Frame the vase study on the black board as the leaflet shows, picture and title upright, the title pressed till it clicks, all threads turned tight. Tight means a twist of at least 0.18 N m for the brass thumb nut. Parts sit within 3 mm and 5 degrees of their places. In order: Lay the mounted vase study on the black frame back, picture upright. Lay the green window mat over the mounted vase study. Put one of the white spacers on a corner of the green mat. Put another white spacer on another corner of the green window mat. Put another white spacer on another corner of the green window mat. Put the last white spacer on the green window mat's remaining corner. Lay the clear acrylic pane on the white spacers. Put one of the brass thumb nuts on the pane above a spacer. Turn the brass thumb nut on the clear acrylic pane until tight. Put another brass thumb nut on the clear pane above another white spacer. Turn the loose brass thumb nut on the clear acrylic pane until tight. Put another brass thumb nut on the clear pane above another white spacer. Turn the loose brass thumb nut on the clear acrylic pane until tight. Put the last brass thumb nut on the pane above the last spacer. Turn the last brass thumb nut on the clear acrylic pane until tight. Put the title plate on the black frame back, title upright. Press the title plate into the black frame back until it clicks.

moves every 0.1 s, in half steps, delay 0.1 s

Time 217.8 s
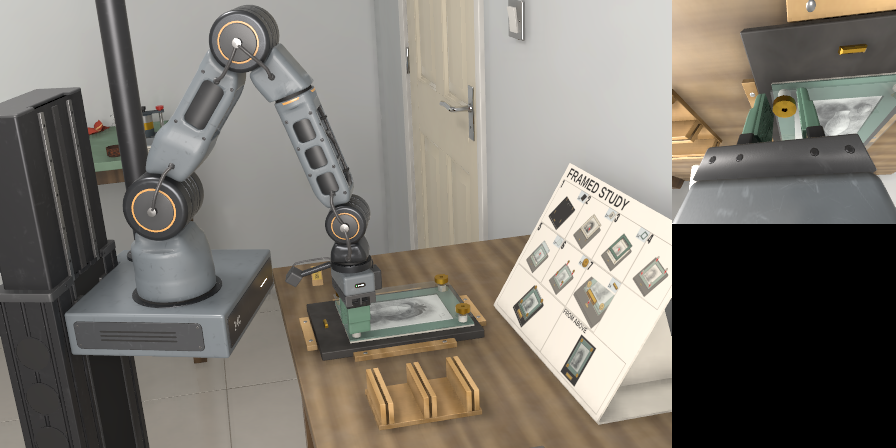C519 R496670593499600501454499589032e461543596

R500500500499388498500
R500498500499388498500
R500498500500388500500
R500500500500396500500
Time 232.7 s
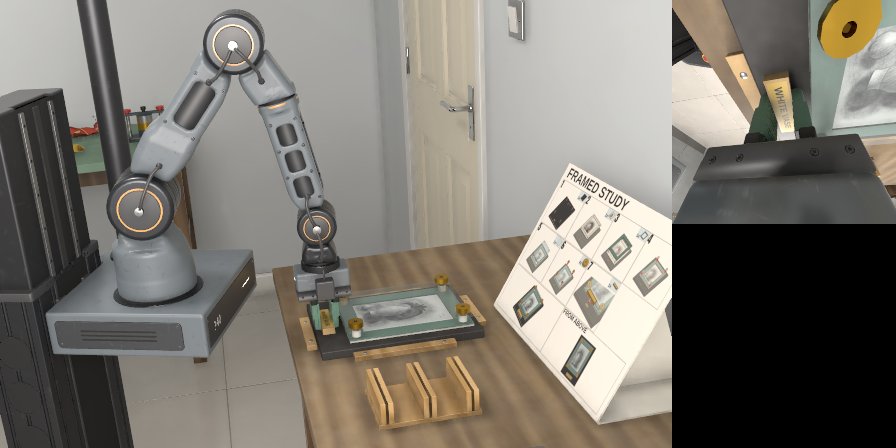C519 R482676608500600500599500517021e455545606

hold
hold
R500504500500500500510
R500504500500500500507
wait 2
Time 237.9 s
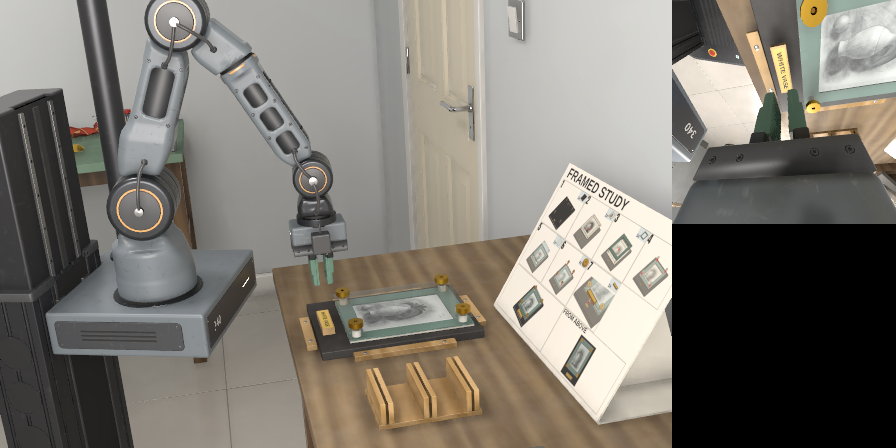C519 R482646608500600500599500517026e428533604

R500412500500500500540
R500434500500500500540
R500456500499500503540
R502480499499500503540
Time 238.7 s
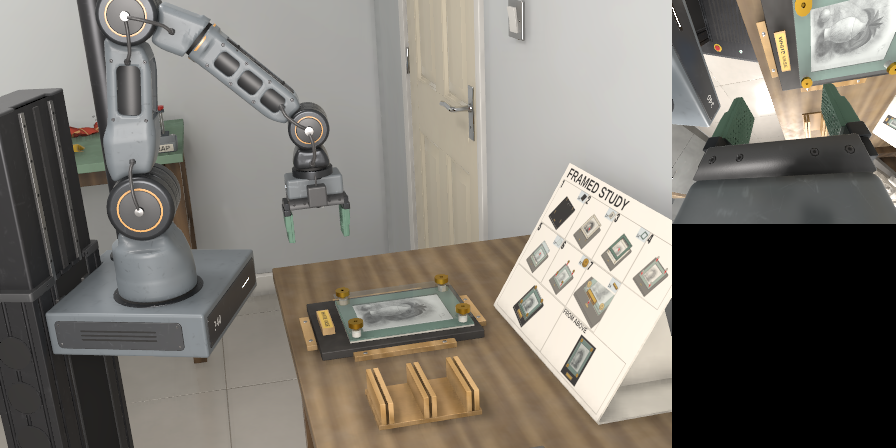C519 R482632608500600500599500517094e415531603

hold
hold
hold
hold
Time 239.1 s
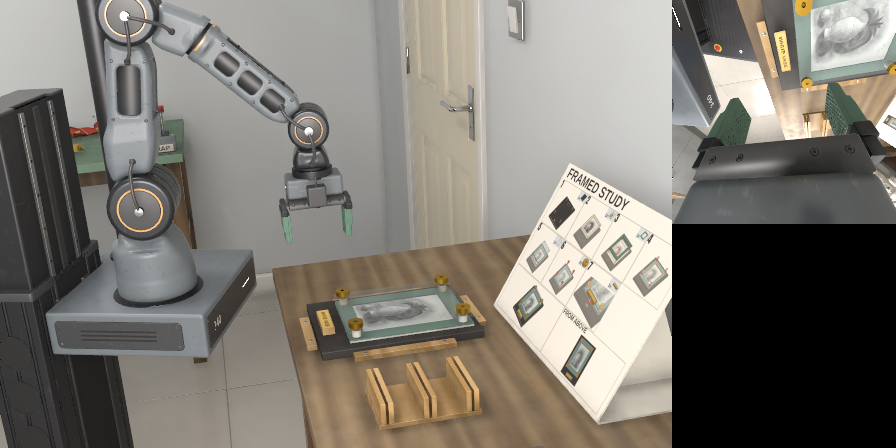C519 R482632608500600500599500517094e415531603

hold
hold
hold
hold
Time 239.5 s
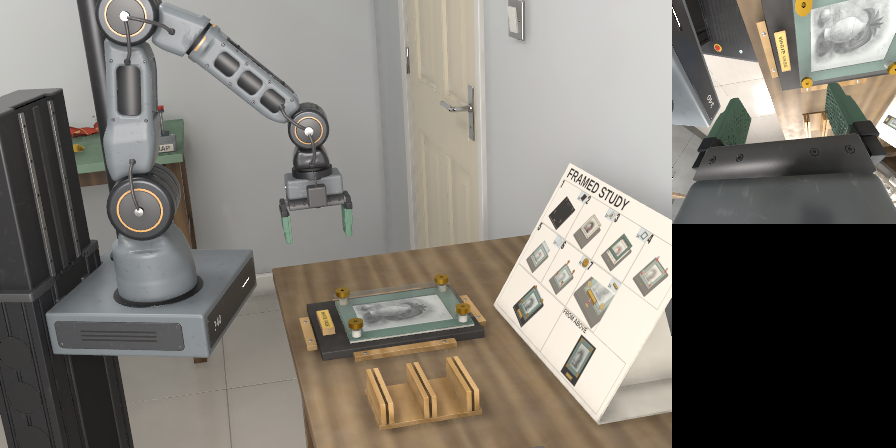C519 R482632608500600500599500517094e415531603

done
